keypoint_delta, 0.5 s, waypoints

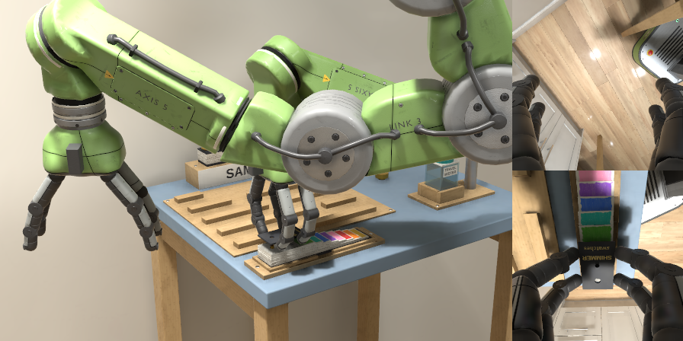R 27 474 1039, 0 100 0, 50 0 -87, 38, tips 18 -27 146, 18 27 146, -18 26 146, -18 -27 147. L -212 381 845, -2 100 8, 100 2 -2, 126, tips 18 74 147, 18 -74 147, -18 -74 147, -18 74 147. Base. Camera 1368, -1 34 94, 100 3 0

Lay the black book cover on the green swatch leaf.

R500508500502500496498500504t500501500i500499500m500499500r500503499 L501500500 B499500500
